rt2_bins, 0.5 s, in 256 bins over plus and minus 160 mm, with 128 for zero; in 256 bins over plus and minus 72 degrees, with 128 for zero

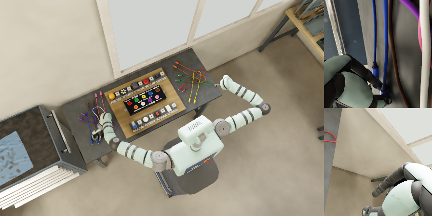R 358 -500 1061, -17 -19 -97, 77 -64 0, 11, tips 13 23 104, 13 55 105, 5 37 63. L 456 534 833, -71 20 -68, -28 -96 0, 0, tips 13 -29 104, 13 -49 106, 5 -36 59. Base. Camera -54 407 2694, 26 -22 -94, -47 -88 7

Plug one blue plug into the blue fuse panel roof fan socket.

0 128 128 128 128 128 128 222 128 128 128 128 128 128 128 128 128 128 128 165 128 128 128 255 127 136 133 126 118 135 128 128 126 128 128 128
